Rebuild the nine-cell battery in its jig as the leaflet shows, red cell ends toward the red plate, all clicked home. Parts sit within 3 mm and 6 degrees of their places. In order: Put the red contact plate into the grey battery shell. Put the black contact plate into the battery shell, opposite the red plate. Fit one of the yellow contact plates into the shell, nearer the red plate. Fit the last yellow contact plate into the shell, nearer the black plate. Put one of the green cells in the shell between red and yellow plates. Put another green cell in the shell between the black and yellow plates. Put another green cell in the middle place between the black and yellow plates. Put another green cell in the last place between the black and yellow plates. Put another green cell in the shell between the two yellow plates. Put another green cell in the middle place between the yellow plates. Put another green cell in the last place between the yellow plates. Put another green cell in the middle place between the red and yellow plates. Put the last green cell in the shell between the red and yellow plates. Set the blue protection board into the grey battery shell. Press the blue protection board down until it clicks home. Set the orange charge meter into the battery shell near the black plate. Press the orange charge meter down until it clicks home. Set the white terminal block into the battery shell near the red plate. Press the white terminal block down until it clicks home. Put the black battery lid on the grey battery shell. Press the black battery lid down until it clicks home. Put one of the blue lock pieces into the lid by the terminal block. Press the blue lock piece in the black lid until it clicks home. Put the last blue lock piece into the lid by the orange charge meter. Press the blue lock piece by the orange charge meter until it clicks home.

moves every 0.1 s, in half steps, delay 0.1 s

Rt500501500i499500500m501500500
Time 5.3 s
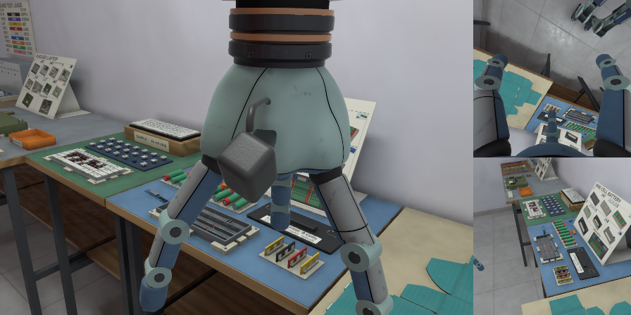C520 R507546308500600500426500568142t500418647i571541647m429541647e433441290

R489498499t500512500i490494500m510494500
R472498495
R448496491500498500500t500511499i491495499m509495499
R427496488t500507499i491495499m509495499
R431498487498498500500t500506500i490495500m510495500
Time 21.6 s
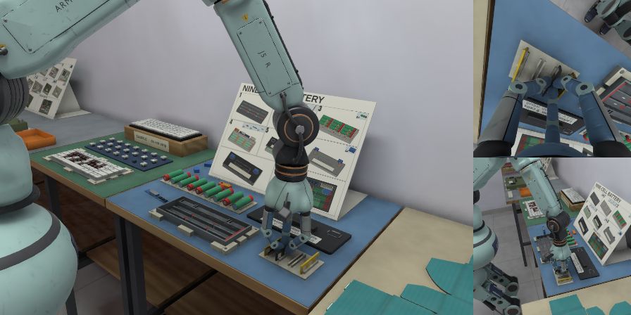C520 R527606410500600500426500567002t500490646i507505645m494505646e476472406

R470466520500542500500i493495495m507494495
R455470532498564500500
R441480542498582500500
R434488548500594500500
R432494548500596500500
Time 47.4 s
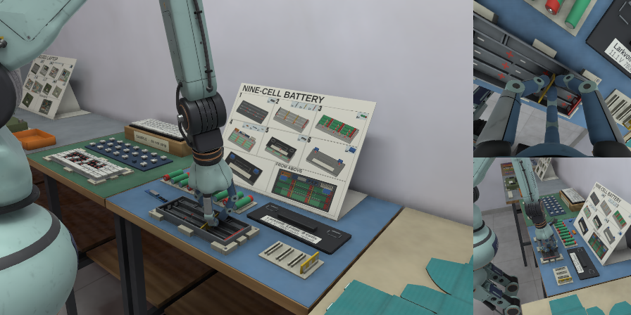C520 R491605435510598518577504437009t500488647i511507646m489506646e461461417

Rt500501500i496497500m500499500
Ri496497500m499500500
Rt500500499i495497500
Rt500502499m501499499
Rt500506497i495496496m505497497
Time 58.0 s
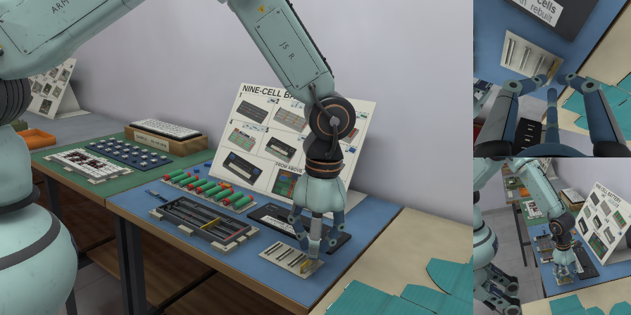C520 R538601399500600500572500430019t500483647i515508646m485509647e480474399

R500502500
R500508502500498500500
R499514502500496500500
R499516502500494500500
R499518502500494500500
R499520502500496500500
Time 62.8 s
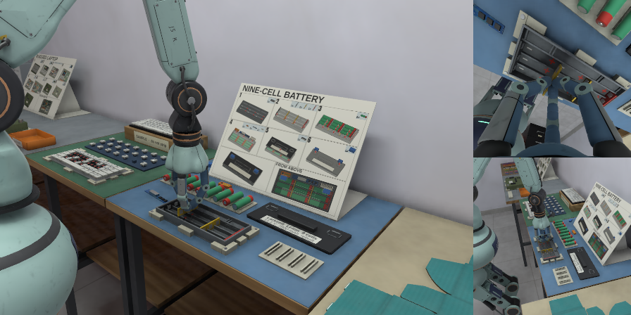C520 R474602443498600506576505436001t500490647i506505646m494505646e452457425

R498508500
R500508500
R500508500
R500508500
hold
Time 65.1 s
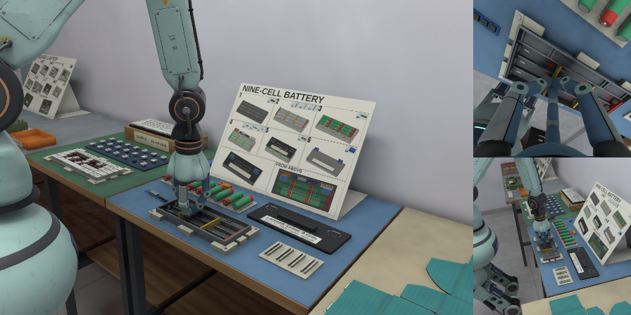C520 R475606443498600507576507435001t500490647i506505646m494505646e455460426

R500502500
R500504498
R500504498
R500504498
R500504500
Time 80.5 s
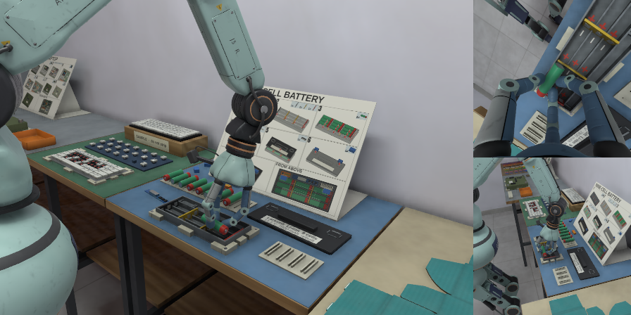C520 R493602424473595486558528576017t500479647i511509646m488509645e468468419

hold
R500506502502498501500
R500512502503498503500
R502512500
R503508497
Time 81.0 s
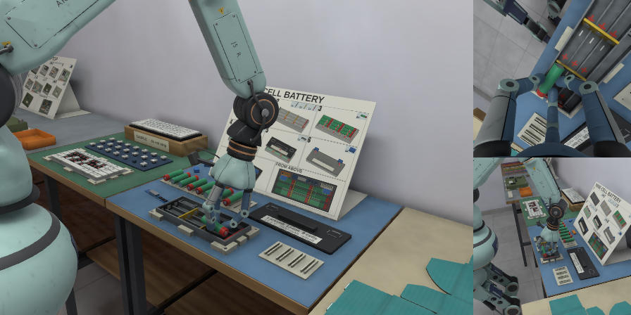C520 R493603425471595487557528577017t500479647i511509646m488509645e469469419

R501506498497500495500
R498508499494500491500
R496508501491500488500
R497508503491500488500
R497506503492500492500
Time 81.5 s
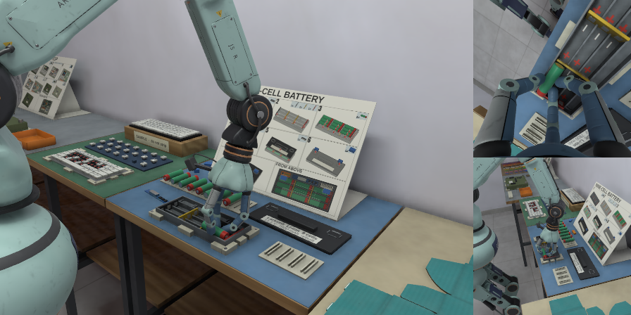C520 R493606424479596481560528575016t500479647i510509646m489508645e468469422

R499504502495500495500
hold
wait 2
Rt500504499i501498499m499499500
Rt500501499i506501500m495501501
Rt500498500i510503501m491503502
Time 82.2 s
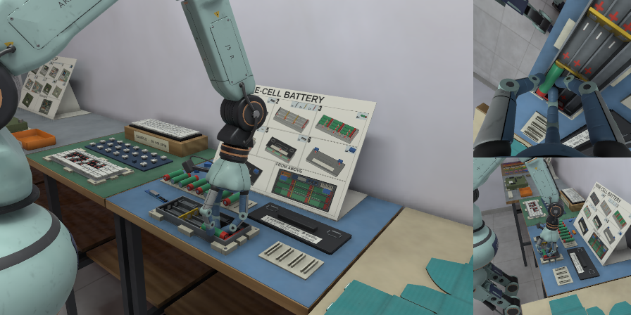C520 R493606424481596479560528575017t500479647i510509646m488509645e468469423

Ri510503501m491503501
Rt500498500i508502501
Ri503501500
hold
hold
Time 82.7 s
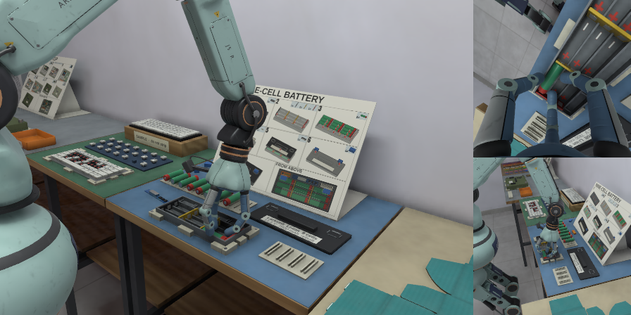C520 R493606424481596479560528575031t500477647i521512647m480512646e468469423

hold
R500486500500502500500
R501472506500508498500
R505468528498530492500
R511470553497554486500
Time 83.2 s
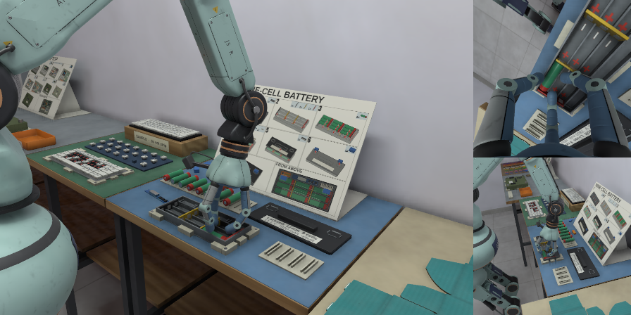C520 R493602426481596480565527571031t500477647i521512646m479512646e465466422

R516478570498574484500
R516488578502586483500
R519494582506590484500
R519496582507590486500
R517500582507592488500
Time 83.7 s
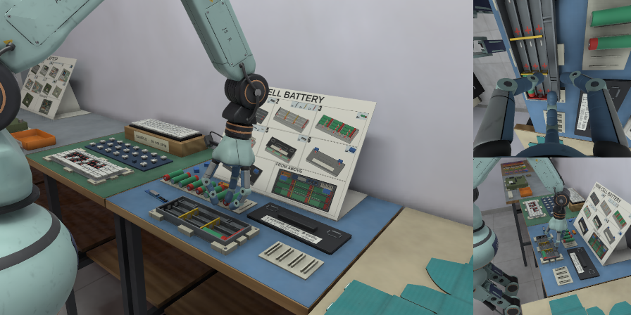C520 R497598446485599494599515507031t500477647i521512646m479512646e462466426

R516502580508590492500
R516508572507582496500
R515518558504568499500
R508524537502542500500
R502526516502518500500
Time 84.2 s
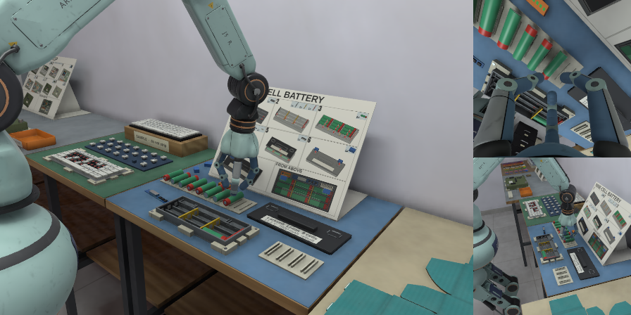C520 R501600465490599507579512440031t500477647i521512646m479512646e463471432

R501526504
R500526500
R500522500
R500518500
R500514500
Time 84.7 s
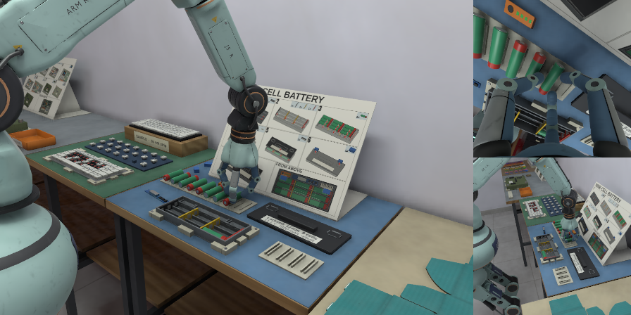C520 R501607467491599508576512437031t500477647i521512646m479512646e466475434

R500508500
hold
R500502500m501500500
hold
hold
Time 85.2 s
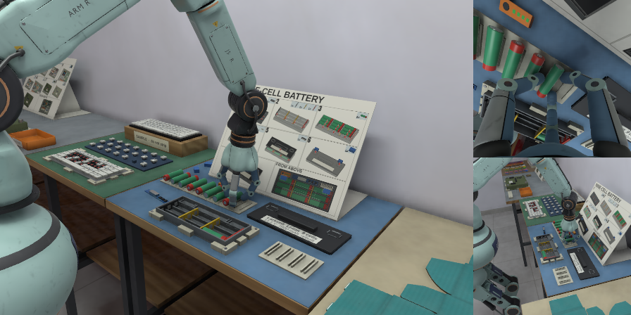C520 R502608467491599508576512437031t500477646i521511646m479512646e466475434

Rt500504500i491495500m509495500
hold
Rt500505500i494497500m504498500
Rt500500499i494497499m498501499
Rt500504498i495497497m503497498
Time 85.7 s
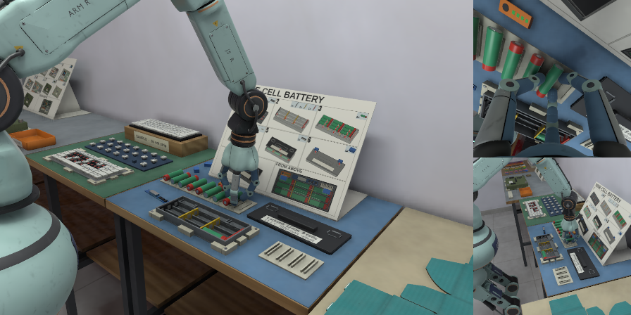C520 R502608467491599508576512437023t500479647i517510648m485510647e466475434

Rt500506497i492495496m507495497
R498496499
R498484500
R491470496500488500500i496496498
R474464486500468498500
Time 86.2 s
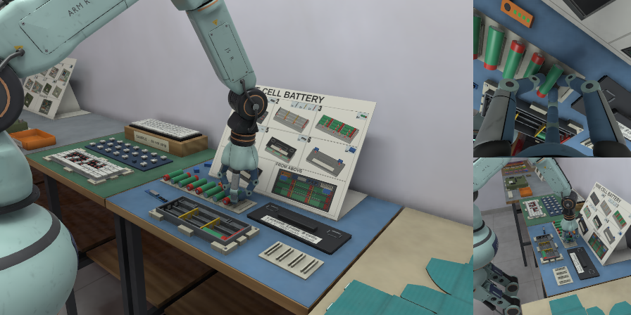C520 R501606467491599508577512437018t500479646i513509646m488509646e464473433

R455466477495446497500
R439476470487426499500
R429486466484414502500
R427492465483410506500
R427494463482408509500
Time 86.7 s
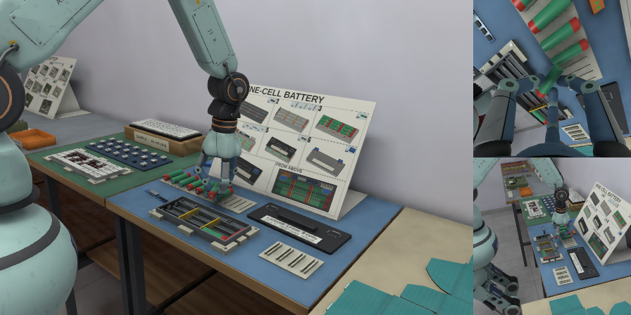C520 R486599459491599494599509494018t500479646i513509646m488509646e455464433

R427496463481410513500
R429502466482416517500
R436508469486426518500
R453512477492444517500
R471518485497464511500
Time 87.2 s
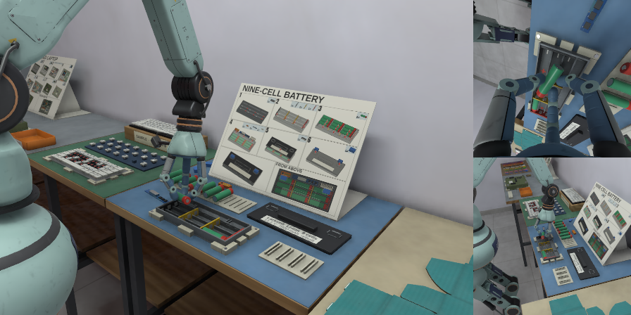C520 R468600449492596472573524564018t500479646i513509646m488509646e448462437

R488518493500484506500
R495514497
R498510500
R497508503
R497508503500500502500
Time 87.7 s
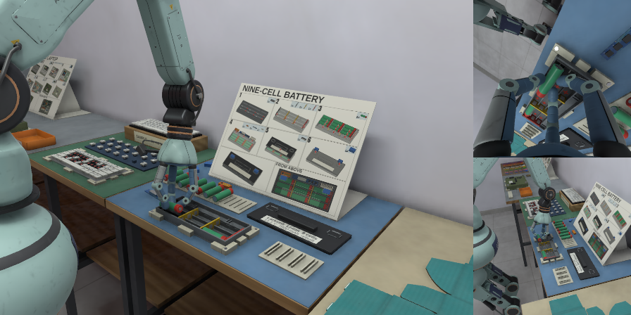C520 R465604447492595471564528572018t500479646i513509646m488509646e449465440

R498508500506500507500
R500508498509500510500
R501506498509500512500
R504506499509500510500
R502504500506500507500
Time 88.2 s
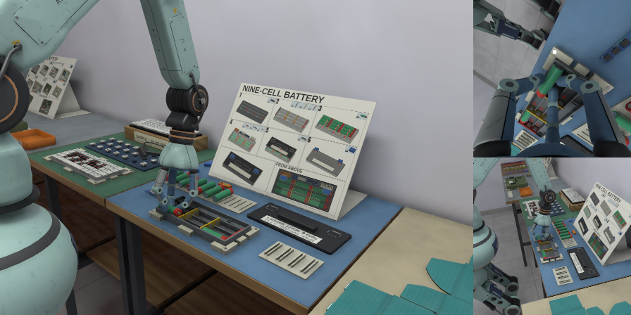C520 R465606447484596476562528573018t500479646i513509646m488509646e452466438

R502502500503500503500
hold
hold
hold
Rt500505499i498497499m502497499
Rt500502500i502499500m498499500
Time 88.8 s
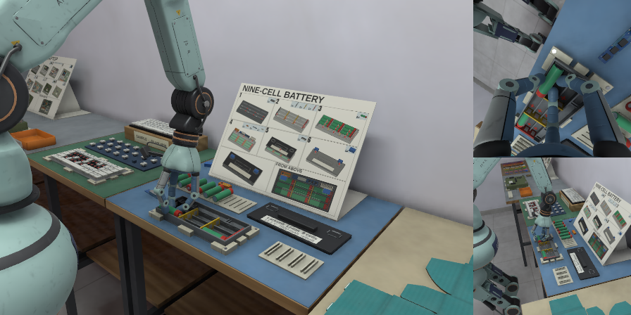C520 R465606447482596478561528574018t500479647i513509646m488509646e453466438

Rt500499500i506502501m493502501
Rt500498500i507503501m492503501
Ri508502501m492503501
Rt500498499i504501500m496502500
hold
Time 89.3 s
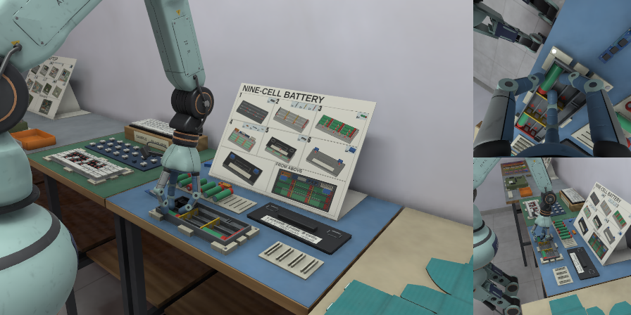C520 R465606447482596478561528574030t500477647i519511646m480512647e453466437

Rt500499500
Ri503501501
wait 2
R500486500
R503472503502494501500i504501501
R519466516510470506500i501500500
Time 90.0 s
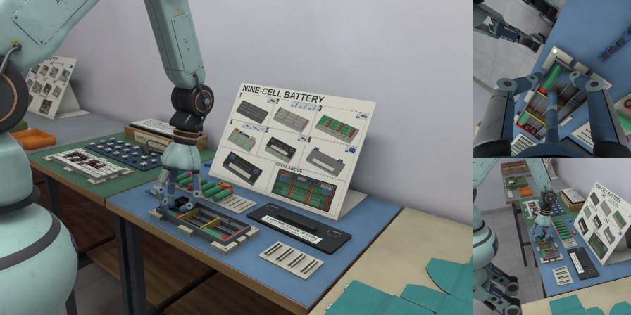C520 R465604448482596478561528574032t500476647i521512647m479512647e452465437

R535470532517446508500i499500500
R546480544525428508500
R554488548531416509500
R556494550533412506500
R554496550533412502500
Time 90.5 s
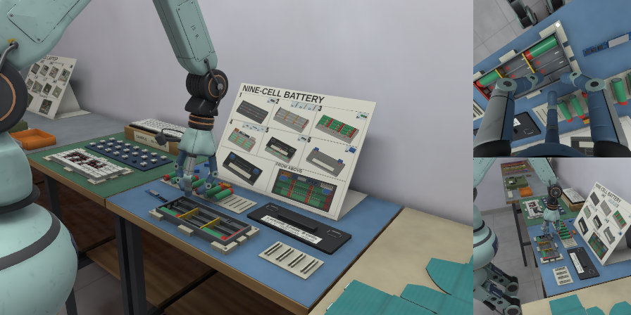C520 R476598458485598489505512599032t500476647i521512647m479512647e452462434

R554498550532410498500
R553502546530414494500
R548510543525420494500m500499500
R540516535517434494500
R527522524511458495500
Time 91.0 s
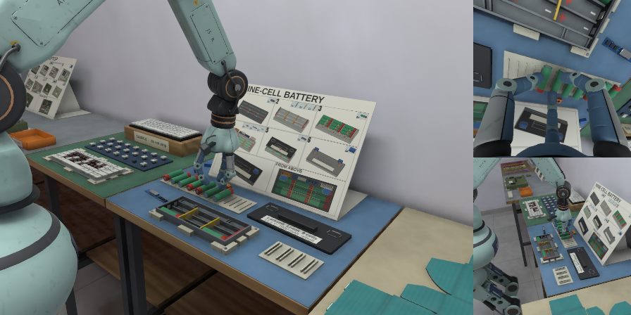C520 R491600472490599506429488569032t500476647i521512647m479512647e458468435

R511526510505482497500
R502526501
R498524500500500500500
R500522500
R500520500
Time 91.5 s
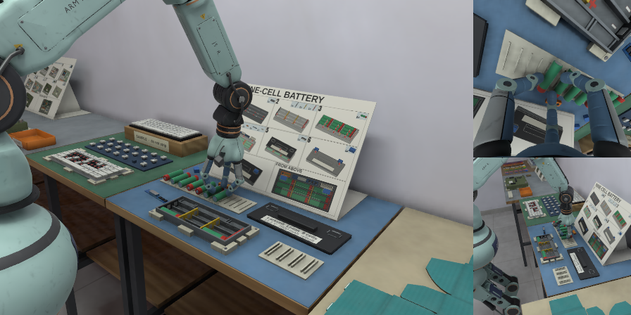C520 R493606474491599508423488563032t500476647i521512647m479512646e461473437

R500512500
R498508500
Rm500501500
hold
hold
Rt500511500i495498500m509496500
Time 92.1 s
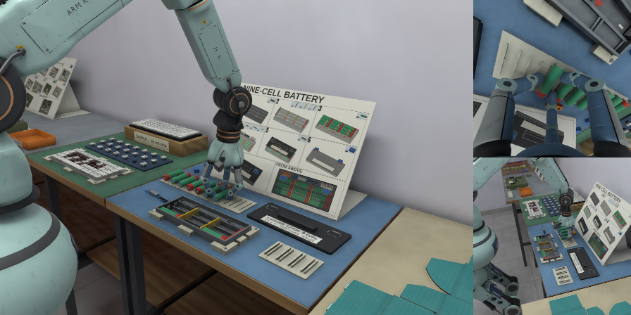C520 R493608474491599508423488563031t500476647i520511647m479511646e461474438

hold
Rt500506500i495497500m504498500
Rt500499498i494496499m498500499
Rt500499498
Rt500507498i496497498m506496498
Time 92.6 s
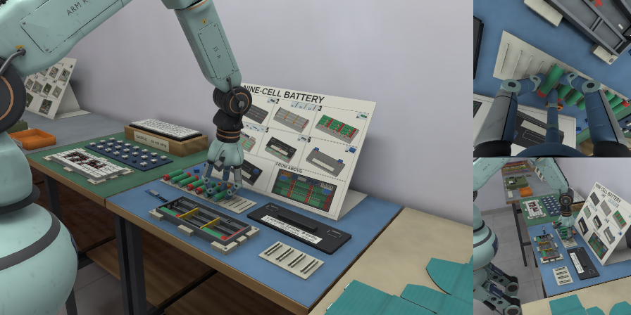C520 R493608474491599508423488563024t500479647i515510647m483510647e461474438

Rt500510498i495496497m509494498
Rm508495498
R500498500m506495497
R498486500t500509497
R492472494498512500500
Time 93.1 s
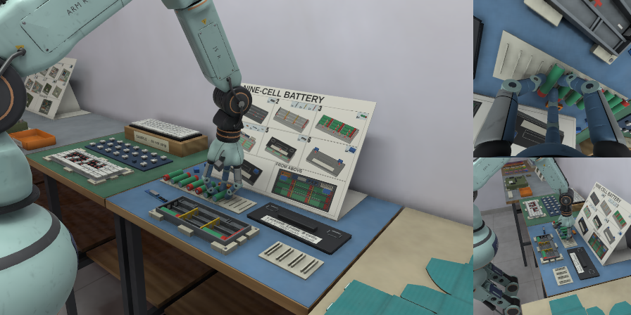C520 R493607474491599508423488563019t500481648i514510647m487510647e461473438

R483464484494532501500
R470468473486554502500
R460478463478576502500
R455486460474586496500
R452492457471592493500
